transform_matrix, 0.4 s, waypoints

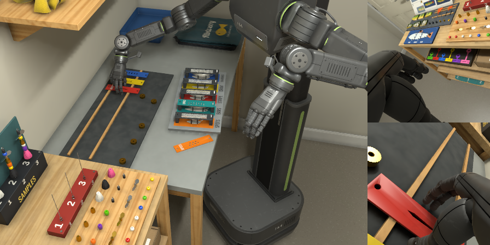R 489 -422 845, 1 2 -100, 69 73 2, 48, tips 13 9 105, 20 70 106, 6 70 106, -8 34 55, -18 33 50. L 381 389 1206, 0 0 -100, -99 -17 0, 81, tips 13 10 103, 18 -89 104, 3 -90 105, -11 -90 102, -24 -88 86. Base. Camera 958 1016 1963, -35 -65 -67, -87 49 -2
right matrix: -0.727 0.686 0.012 0.489 0.686 0.727 0.020 -0.422 0.005 0.023 -1.000 0.845; gripper: 0.048; thumb: 0.013 0.009 0.105; index: 0.020 0.070 0.106; middle: 0.006 0.070 0.106; ring: -0.008 0.034 0.055; little: -0.018 0.033 0.050
left matrix: 0.171 -0.985 -0.002 0.381 -0.985 -0.171 0.003 0.389 -0.003 0.001 -1.000 1.206; gripper: 0.081; thumb: 0.013 0.010 0.103; index: 0.018 -0.089 0.104; middle: 0.003 -0.090 0.105; ring: -0.011 -0.090 0.102; little: -0.024 -0.088 0.086
base: 0.000 0.000 0.000

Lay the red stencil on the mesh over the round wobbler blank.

right matrix: -0.727 0.686 0.013 0.489 0.686 0.727 0.018 -0.422 0.003 0.022 -1.000 0.843; gripper: 0.035; thumb: 0.013 0.015 0.105; index: 0.020 0.063 0.106; middle: 0.006 0.060 0.106
left matrix: 0.171 -0.985 -0.001 0.381 -0.985 -0.171 0.003 0.389 -0.003 0.001 -1.000 1.207
